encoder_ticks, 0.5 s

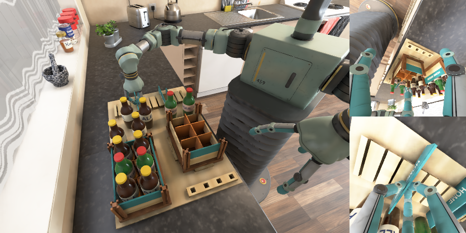R joints 87 69 -88 93 -126 109 13, 468 -463 50, 0 -1 -100, -92 39 0, 1, tips 0 -12 146, 5 4 146, -6 4 145. L joints 98 49 -67 117 -105 115 70, 410 163 242, 3 -34 -94, 83 53 -17, 142, tips 0 82 147, 71 -41 147, -71 -40 147. Torso joints 375. Base. Camera 743 155 607, -45 -53 -72, -75 66 -2
3037,2835,1050,3111,609,3283,2191,1,0,-12,146,5,4,146,-6,4,145,3166,2608,1286,3376,855,3356,2840,142,0,82,147,71,-41,147,-71,-40,147,375,0,0,2048

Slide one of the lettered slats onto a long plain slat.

3053,2835,1049,3111,606,3303,2182,33,0,17,128,-25,-15,116,24,-14,116,3166,2608,1286,3376,855,3356,2840,142,0,82,147,71,-41,147,-71,-41,147,375,0,0,2048
